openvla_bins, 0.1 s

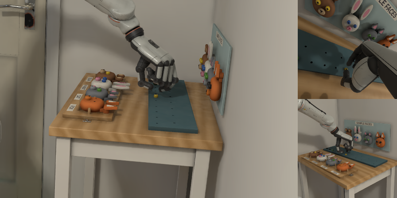R 22 -25 1684, -8 96 28, 95 16 -28, 7, tips 25 47 155, 25 87 157, 9 62 105, -14 57 94, -30 56 84. Base. Camera 460, 8 -96 -28

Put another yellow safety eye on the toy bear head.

130 130 127 128 128 128 12 128 128 128 128 128 128 128 128 128 128 128 128 128 128 128 128 128 128
